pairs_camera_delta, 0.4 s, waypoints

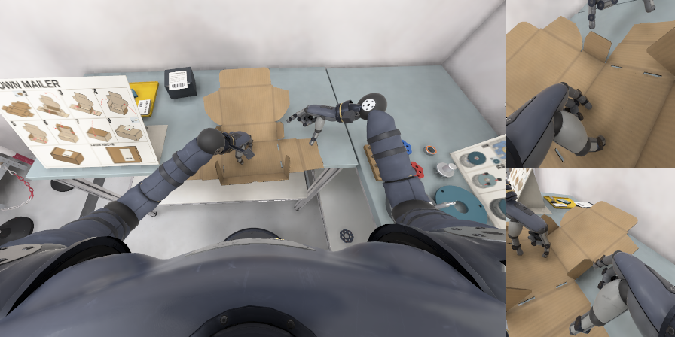R 173 -137 645, -41 55 73, -66 -73 18, 72, tips 15 -12 123, 15 105 123, 6 43 74, -10 40 66, -21 39 60. L -28 -54 674, 12 49 86, -45 80 -40, 34, tips 15 -13 124, 15 -81 125, 6 -44 74, -10 -40 66, -21 -39 59. Base. Head -2 64. Camera 1449, 0 -44 -90

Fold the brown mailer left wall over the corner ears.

R: position x=-14 y=-11 z=+0 rotation rx=-21.6 ry=-11.8 rz=+23.0 grip=-1 thumb thumb_x=+0 thumb_y=+0 thumb_z=+0 middle middle_x=+0 middle_y=+0 middle_z=+0 ring ring_x=+0 ring_y=+0 ring_z=+0 little little_x=+0 little_y=+0 little_z=+1 | L: position x=+0 y=+7 z=+15 rotation rx=-0.1 ry=+0.1 rz=-0.3 grip=-15 thumb thumb_x=+4 thumb_y=-12 thumb_z=+0 index index_x=+0 index_y=-1 index_z=+0 middle middle_x=+0 middle_y=+0 middle_z=+0 ring ring_x=+0 ring_y=+0 ring_z=+0 little little_x=+0 little_y=+0 little_z=-1 | base forward=+0 left=+0 turn_left=+0.0
